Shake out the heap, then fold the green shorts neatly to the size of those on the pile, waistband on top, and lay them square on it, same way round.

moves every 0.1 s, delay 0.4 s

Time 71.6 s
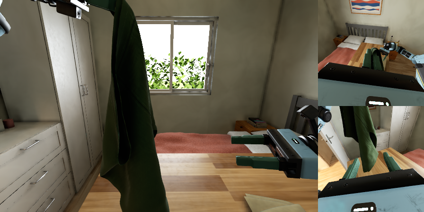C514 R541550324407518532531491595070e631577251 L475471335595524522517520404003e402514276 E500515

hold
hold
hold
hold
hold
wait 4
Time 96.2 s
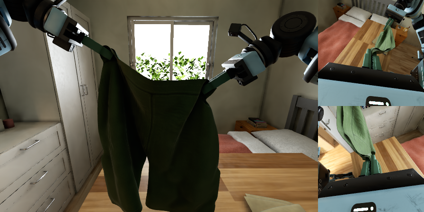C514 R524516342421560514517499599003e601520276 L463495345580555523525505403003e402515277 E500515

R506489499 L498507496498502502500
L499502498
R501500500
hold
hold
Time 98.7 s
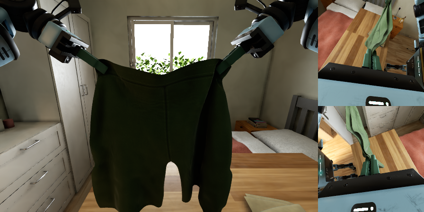C514 R531504342430571509513499599003e587511277 L460503342578561512516500401003e400518278 E500515

hold
hold
hold
hold
hold
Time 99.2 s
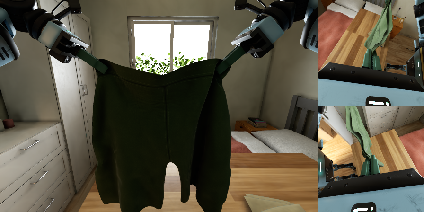C514 R531504342430571509513499599003e587511277 L460503342578561512516500401003e400518278 E500515

hold
hold
hold
hold
hold
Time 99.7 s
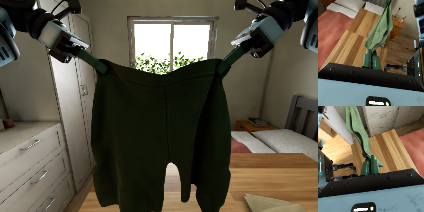C514 R531504342430571509513499599003e587511277 L460503342578561512516500401003e400518278 E500515

hold
hold
hold
hold
hold
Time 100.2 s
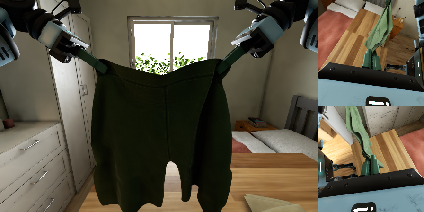C514 R531504342430571509513499599003e587511277 L460503342578561512516500401003e400518278 E500515

hold
hold
hold
hold
hold
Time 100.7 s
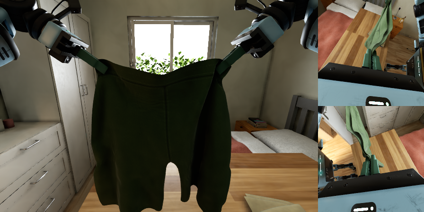C514 R531504342430571509513499599003e587511277 L460503342578561512516500401003e400518278 E500515

hold
hold
hold
hold
hold
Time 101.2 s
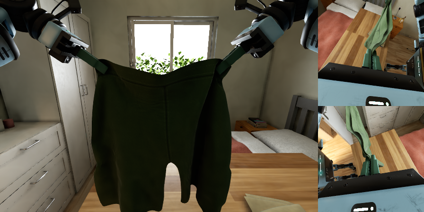C514 R531504342430571509513499599003e587511277 L460503342578561512516500401003e400518278 E500515

hold
hold
hold
hold
hold
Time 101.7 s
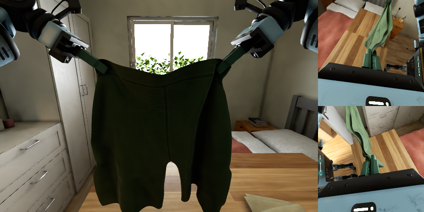C514 R531504342430571509513499599003e587511277 L460503342578561512516500401003e400518278 E500515

hold
hold
hold
hold
hold
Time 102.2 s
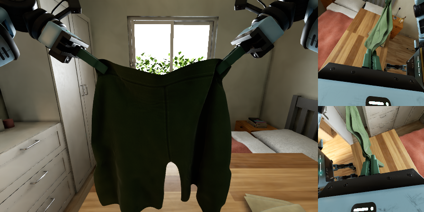C514 R531504342430571509513499599003e587511277 L460503342578561512516500401003e400518278 E500515

R500499499 L500499500e499497497
R500493498e498493498 L500493499e499492497
R500483497e496484496 L500484497501500500500e501484496
R500474496501500500500e494476495 L500475496e504477495
R500470497e490472495 L500470497501500500500e508471495
